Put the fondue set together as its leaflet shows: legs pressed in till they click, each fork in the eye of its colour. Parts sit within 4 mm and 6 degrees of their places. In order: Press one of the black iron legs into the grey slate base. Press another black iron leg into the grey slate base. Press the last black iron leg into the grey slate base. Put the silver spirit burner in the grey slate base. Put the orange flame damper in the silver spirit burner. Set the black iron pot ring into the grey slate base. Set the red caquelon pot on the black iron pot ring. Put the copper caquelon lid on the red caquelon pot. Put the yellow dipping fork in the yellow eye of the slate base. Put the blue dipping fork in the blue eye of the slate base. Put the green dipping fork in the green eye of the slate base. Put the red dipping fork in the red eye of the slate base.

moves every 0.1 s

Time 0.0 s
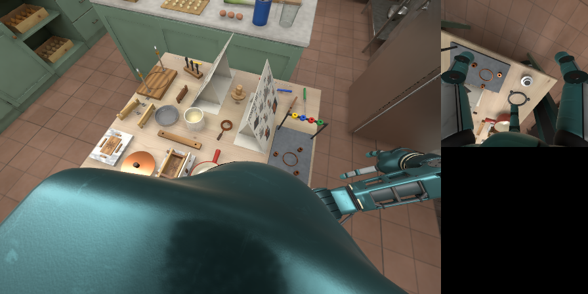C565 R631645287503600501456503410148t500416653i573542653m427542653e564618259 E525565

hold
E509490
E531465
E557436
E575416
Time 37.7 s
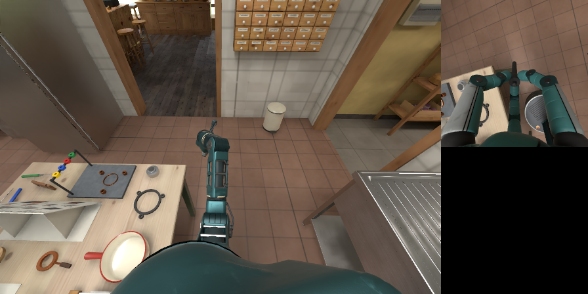C549 R483655383497590544564536432014t500485652i513508652m487508652e494638286 E474549

Ri483487489m517489490 B561503544
Ri483487489m517489490 B557503541
Ri483487489m517489490 B554503539
Ri483487489m517489490 B550502536
R501499498i483487489m517489489 B547502532
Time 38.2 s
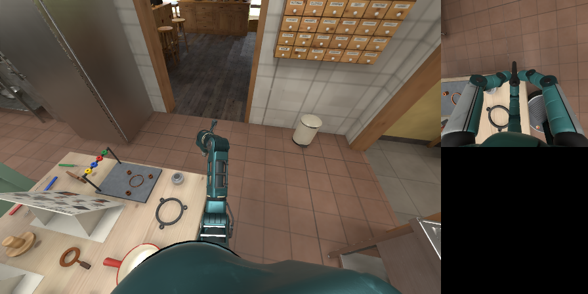C549 R484655383497590544564536432014t500485652i513508652m487508652e494638286 E474549

Ri483487489m517489489 B543501530
Ri483487489m517489490 B539501526
Ri483487489m517489490 B534501523
Ri483487489m517489490 B530501520
Ri483487489m517489490 B525500516
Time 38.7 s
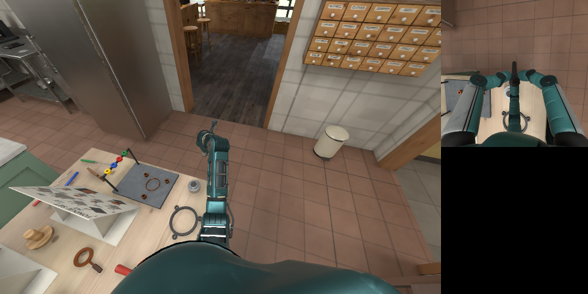C549 R484655383497590544564536432014t500485652i513508652m487508652e494638285 E474549

R501498499i483487489m517489490 B521500512
Ri483487489m517489490 B516500510
Ri483487489m517489490 B511500508
Ri483487489m517489490 B506500505
R501499498i483487489m517489490
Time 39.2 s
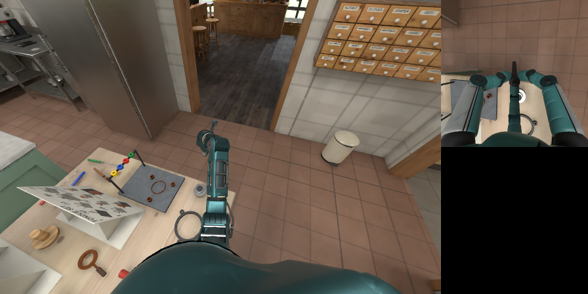C549 R484655383497590544564536432014t500485652i513508652m487508652e494638286 E474549

Ri483487489m517489490
Ri483487489m517489490
Ri483487489m517489490
Ri483487489m517489490
Ri483487489m517489489
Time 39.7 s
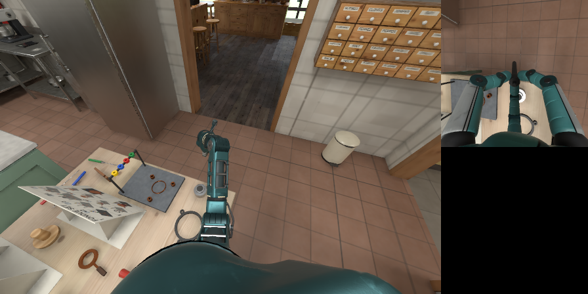C549 R484655383497589545564536432014t500485652i513508652m487508652e494638286 E474549

Ri483487489m517489489
Ri483487489m517489490
Ri483487489m517489490
Ri483487489m517489490
R499500500i483487489m517489490
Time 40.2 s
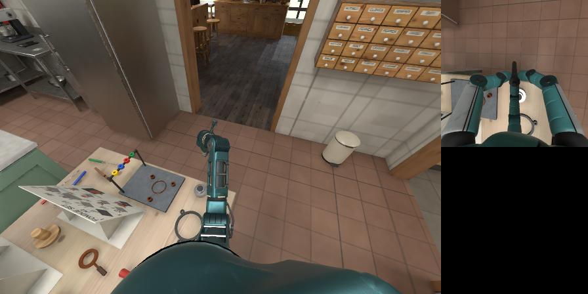C549 R484655383497589545564536432014t500485652i513508652m487508652e494638286 E474549

R487503495499499500500i483487489m517489489
R471508489498497500500i483487489m517489489
R457512485497493500500i483487489m517489490
R450514483497488499500i483487489m517489490
R448514482497485499500i483487489m517489490
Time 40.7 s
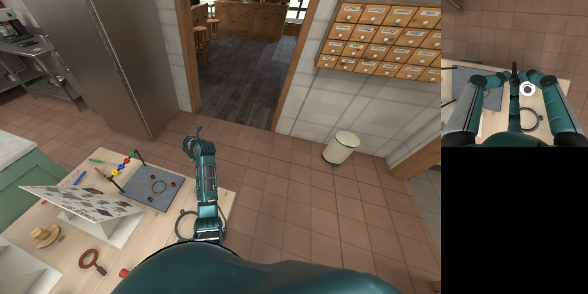C549 R465660377493591540573532440014t500485652i513508652m487508652e489640283 E474549

R448515481497484498500i483487489m517489489
R449515482495483497500i483487489m517489489
R451514483493483496500i483487489m517489489
R457511486490486496500i483487489m517489490
R464510489487489494500i483487489m517489490
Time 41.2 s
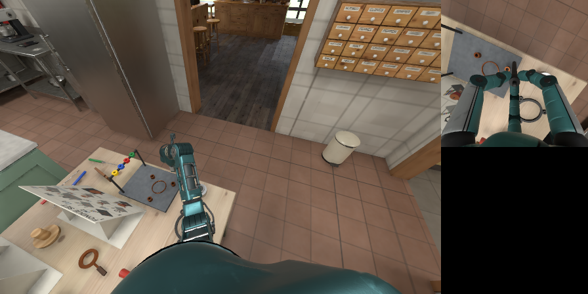C549 R440667368490596525589520459014t500485652i513508652m487508652e480638285 E474549

R470512492484492493500i483487489m517489490
R475517493483493492500i483487489m517489489
R482525495486495494500i483487489m517489489
R489533497491497496500i483487489m517489489
R495531498495499498500i483487489m517489490
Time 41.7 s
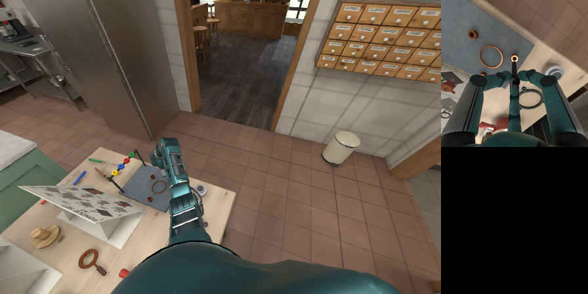C549 R430681364500600501594500465014t500485652i513508652m487507652e471628296 E474549

R499522499i483487489m517489490
R500514500i483487489m517489490
R501508500t500515491i483487489m517489489
R500504500i483487489m517489489
Ri483487489m517489490
